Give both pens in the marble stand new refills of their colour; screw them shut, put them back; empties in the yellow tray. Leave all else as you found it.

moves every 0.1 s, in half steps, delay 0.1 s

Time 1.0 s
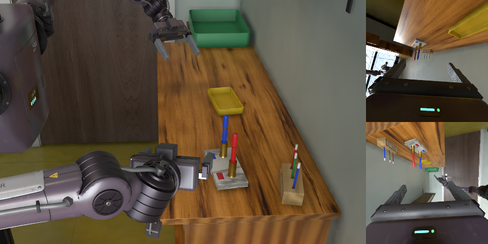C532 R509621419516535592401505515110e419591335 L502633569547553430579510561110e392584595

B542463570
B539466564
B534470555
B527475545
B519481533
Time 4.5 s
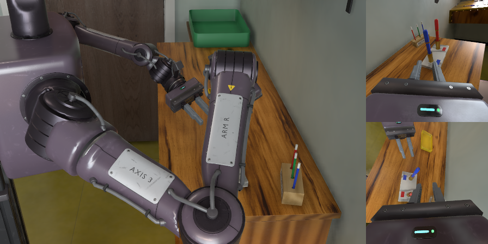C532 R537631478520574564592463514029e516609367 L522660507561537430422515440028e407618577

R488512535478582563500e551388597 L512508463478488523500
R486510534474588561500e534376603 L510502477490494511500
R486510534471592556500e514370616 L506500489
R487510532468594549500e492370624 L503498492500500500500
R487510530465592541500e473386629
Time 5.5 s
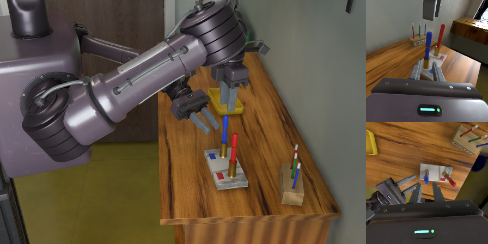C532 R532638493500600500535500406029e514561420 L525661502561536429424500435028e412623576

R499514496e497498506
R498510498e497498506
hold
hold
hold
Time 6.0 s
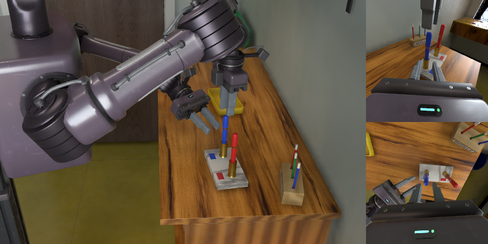C532 R532641493500600500535500406029e513559422 L525661501561537429424500435028e412623576

hold
hold
hold
R497498495
R497498493 L497498495
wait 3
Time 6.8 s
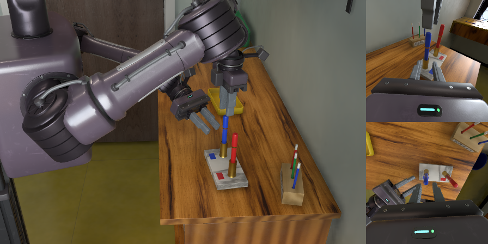C532 R532641493500600500535500406029e513559421 L525661501561537429424500435028e412623576

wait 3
R498506500500498500500 L505498493
R498516502500494500494e496500510 L512498486
R498530502500494500500e498506510 L520498477
R498536500500496500500 L525498470500500500494
R498534498 L528498466e540518488
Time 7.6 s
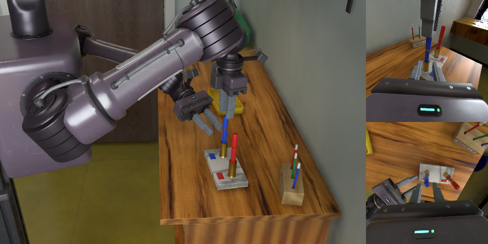C532 R532645494500600500538500407029e513560422 L527661499561537429424500435028e415625575

R498524498 L528498466500498500500e538514488
R498512498 L521498473
L513498482
L506498491
R496498497
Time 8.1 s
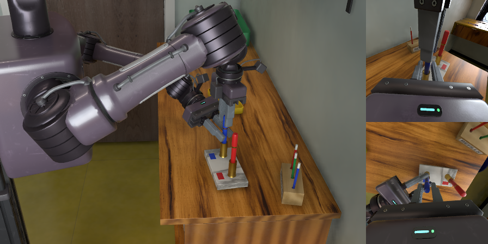C532 R532651494499600500538500408023e514563423 L534661491561536430425500434022e423629572

hold
R499498496500500498478 L498498498500500500478
hold
hold
hold
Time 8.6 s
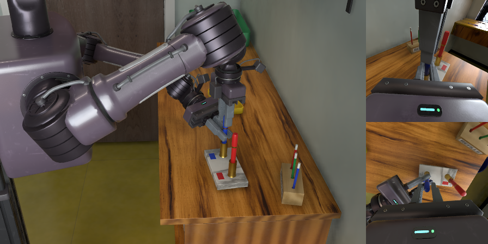C532 R532651494500600500538500408023e514562423 L534661491561536430425499434012e423629572

hold
R498500498
hold
hold
R498500498500452500500
R498500498500406500500
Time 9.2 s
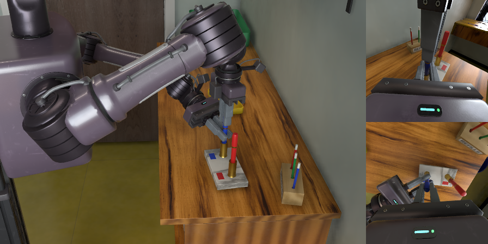C532 R532651494500600500543500410013e514562423 L534661491561536430425499434012e423629572

R498500498500392500500e482476509
R498500498500390500500
R498500498500390500500e480474513
R498500500500390500500
R498500500500390500500
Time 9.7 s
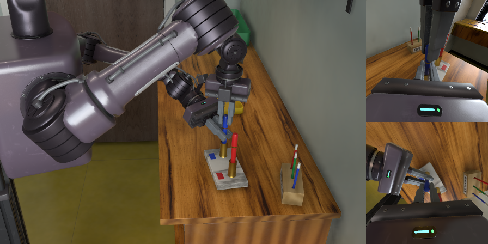C532 R532651494500600500600500490013e509554425 L534661491561536430425499434012e423629572

R496500499500390500500e475476514
R496500497500390500500
R496500497500390500500e484488512
R496500497500390500500e497500506
R496500499500390500500e501504504
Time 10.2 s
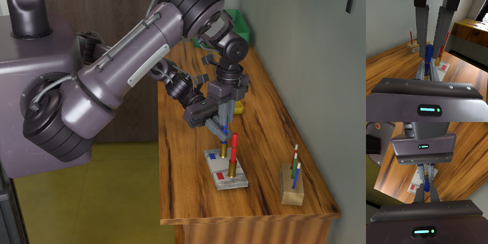C532 R532651494500600500566500575013e504550427 L534661491561536429425500434012e423629572

R496500499500392500500e497502506
R496500497500392500500e499502504
R496500497502390500500e502502502
R496500497502390500500e502504502
R496500497500390500500e502504502
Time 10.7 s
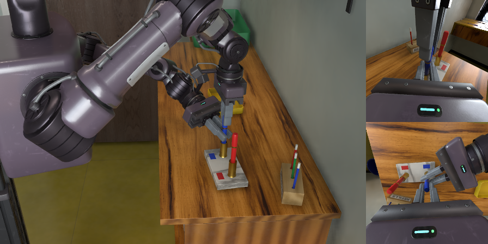C532 R532651494500600500459500591013e504549427 L534661491561536430424500434012e423629572

R496500497500390500500e504506503
R497500495500390500500e502504500
R497500495502392500500e500502502
R497500495502392500500e502502502
R497500495500390500500e504506501
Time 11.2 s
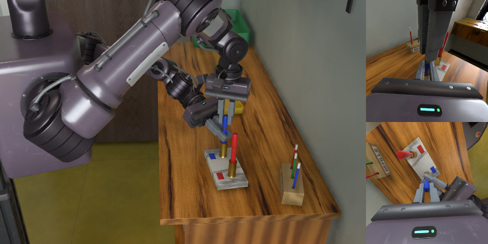C532 R532651494500600500402500521013e503549427 L534661491561536430424500434012e423629572

R499500496500390500500e504506503
R499500496500392500500e502502502
R499500496500392500500e502502502
R499500496500390500510e502504502
R499500496500390500508
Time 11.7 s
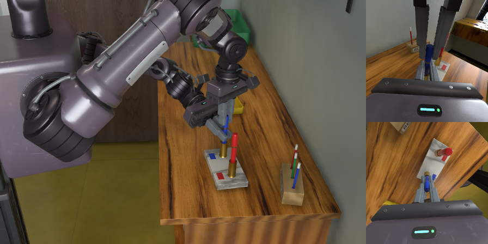C532 R532650494500600500441500419013e503549427 L534661491561537430425500434012e423629572

R498500498500398500500
R498498498500436500500
R498496498500486500500
R500498498502544500500
R500500498502588500500
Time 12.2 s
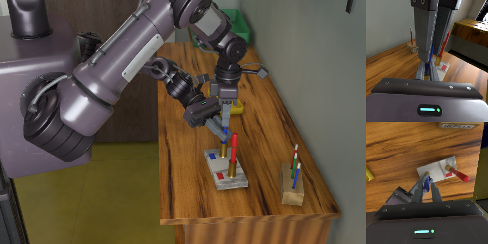C532 R532650494500600500490500401021e501547428 L534661491561536430425499434012e423629572

R501498496500608500500
R498498498500610500500
R496500497500610500500
R498498498500608500500
R498498498500608500500
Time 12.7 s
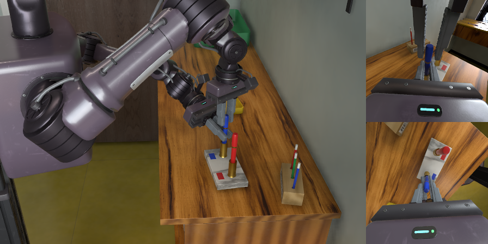C532 R532651494500600500415500447021e507553425 L534661491561536430425499434012e423629572

R498500498500610500500
R498500498500610500500
R499498496500610500500
R499498496500610500500e512522500
R498498498500608500500e504510503
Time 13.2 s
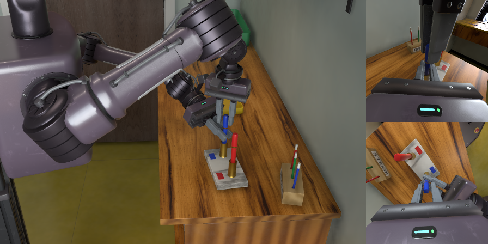C532 R532650494500600500412500547021e513560423 L534661491561536430425499434012e423629572

R498498498500608498500e499502506
R498500498500608500500e499500506
R498500498500610500500e499502506
R498500498500610500500e499502506
R498498498500610500500e501506504
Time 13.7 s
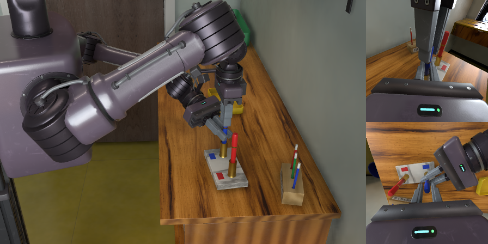C532 R532651494500600500496500600021e513561423 L534661491561536430425499434012e423629572

R499498496500610500500e499502504
R499500496500610500500e501506504
R498498498500608500500e501504504
R498498498500610500500e497498506
R496498497500610500500e499502504
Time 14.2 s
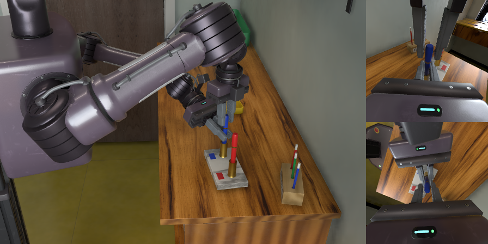C532 R532650494500600500589500545021e513561423 L534661491561536430425499434012e423629572

R496498497500610500500e501506504
R499500496500610500500e499502504
R498500498500610500500e499504504
R498498498500608500479e499502504
R498498498500608500500
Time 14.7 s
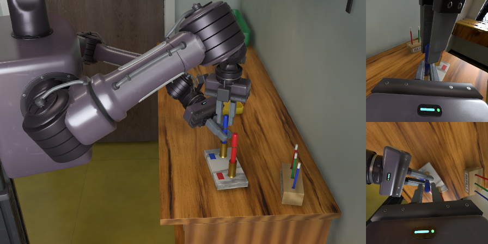C532 R532651494500600500589500454021e514562423 L534661491561536430425499434012e423629572

R498498498500602500500e508518499
R499500496502564500500
R500498498502522500500
R498498498
hold
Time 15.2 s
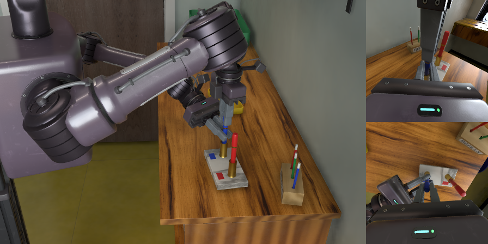C532 R532651494500600500538500408013e515564422 L534661491561536430425500434012e423629572

hold
hold
R498498498500454500500
R498498498500406500500
R498498498500392500500e484476510
R498498498500392500500
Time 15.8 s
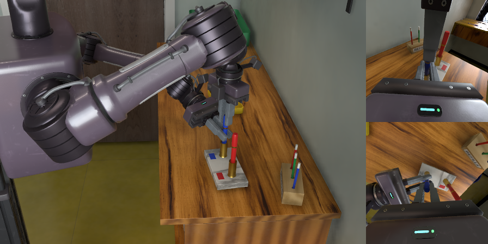C532 R532651494500600500575500434013e513561423 L534661491561536430425499434012e423629572

R498498498502390498500e480472509
R498498498502390500500
R498498498500390500500
R498498500500390498500e477476515
R496498499500390500500
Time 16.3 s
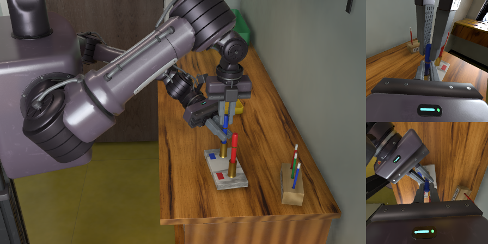C532 R532650494500600500598501521013e509555425 L534661491561536430425499434012e423629572

R496498497500390500500
R496498497502392500500
R496498497502392500500e493494507
R496498497500390500500e501504504
R496500497500390500500e503506505
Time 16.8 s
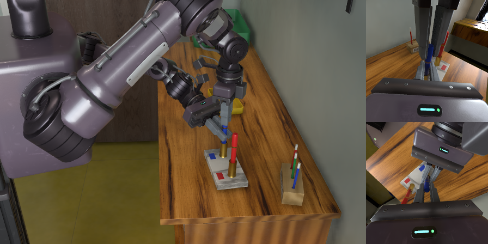C532 R532650494500600500531500595013e503549427 L534661491561536430425500434012e423629572

R496500497500390500500e499502504
R496500497500390500500e499502504
R496500497500390500500e504506501
R496498497500392500500e504506501
R497498495500392502500e500502502
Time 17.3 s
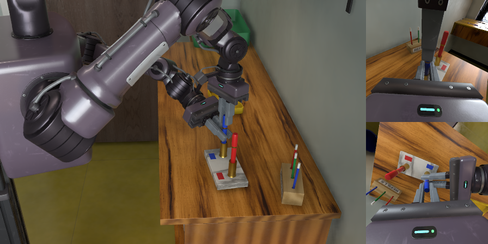C532 R532650494501600499426501567013e503549427 L534661491561536430424500434012e423629572

R497498495500390502500e502502502
R497500495500390500500e502502502
R497500495500390500500e502504502 L500500500
R499500496500390500500e502504502
R499498496500392500500e504506503
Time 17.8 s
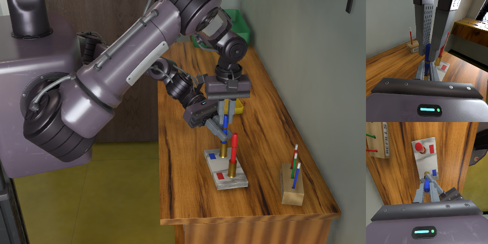C532 R532650494501600500402500479013e503549427 L534661491561536430424500434012e423629572

R499498496500392500500e502504502
R499498496500390500510e499500506
R499498496500390500508
R498498498500398500500
R498498498500438500500
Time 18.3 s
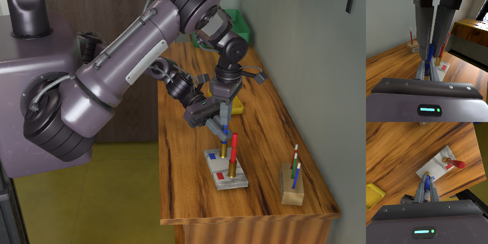C532 R532650494500600500469500405013e502547427 L534661491561536430425500434012e423629572

R498498498500486500500
R499500496500544500500
R499500496500588500500
R500498498500606500500
R498498498500610500500
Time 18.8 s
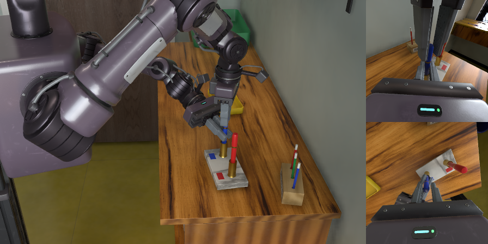C532 R532650494500600500463500407021e503548427 L534661491561536430425499434012e423629572

R498500498500610500500
R498500498500610500500
R498498498500610500500
R498498498500608498500
R498498498500608498500
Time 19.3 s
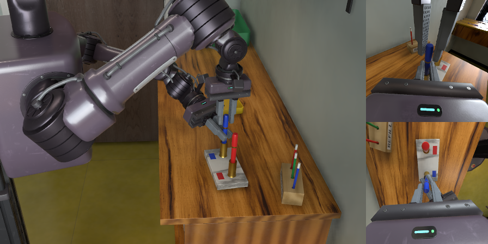C532 R532650494500600500401500486021e509555425 L534661491561536430425499434012e423629572

R499500496500610500500
R499500496500610500500e512524500
R498498498500608500500e504510503
R498498498500608500500e499502504
R498498498500610500500e501506504
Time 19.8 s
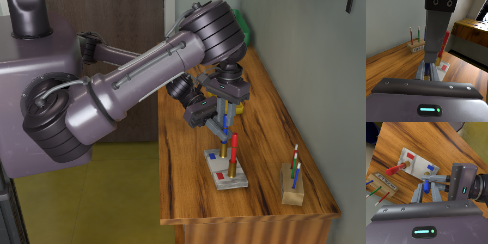C532 R532650494500600500438500578021e513561423 L534661491561536430425499434012e423629572

R498498498500610500500e499504504
R498500498500610500500e499504504
R498500498500608500500e499502504
R498498498500608500500e497498504
R499498496500610500500e499502504
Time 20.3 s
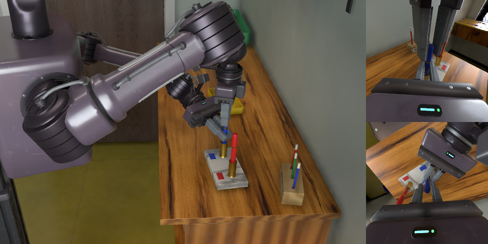C532 R532650494500600500546500589021e513561423 L534661491561536430425499434012e423629572

R498498498500610500500e501504504
R498498498500610500500e501504504
R498500498500610500500e501506504
R499500496500610500500e499502504
R499498496500610500500e497498504
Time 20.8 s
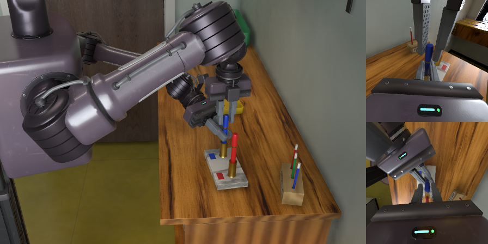C532 R532650494500600500599500515021e514562423 L534661491561536430425499434012e423629572

R498498498500610500500e499502504
R498498498500608500479e499502504
R498498498500608500500
R498500498500602500500e508518501
R498500498500564500500
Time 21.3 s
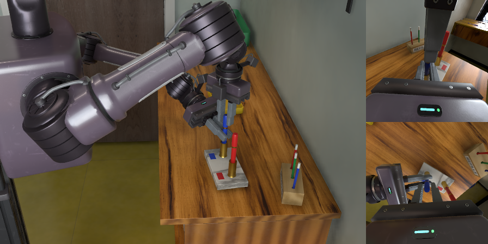C532 R532650494500600500555500417021e514563423 L534661491561536430425499434012e423629572

hold
hold
R498498498502500500500
hold
hold
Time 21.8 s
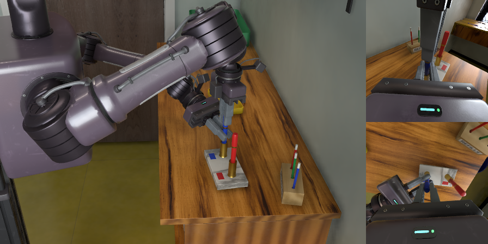C532 R532650494500600500539500408013e515563423 L534661491561536430425500434012e423629572

R498498498500454500500
R498498498500408500500
R496498497500392500500e485476508
R498498498502390500500
R498498498502390500500
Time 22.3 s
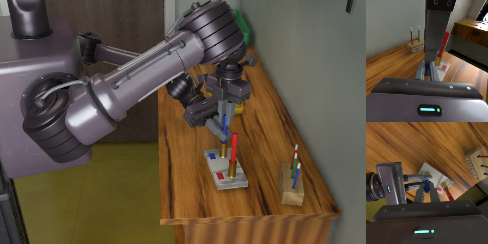C532 R532650494500600500581500441013e513560423 L534661491561536430425499434012e423629572

R498498498500390500500e478472513
R496498497500390500500
R496498497500390500500
R496498497500390500500e476476512
R496498497500390500500
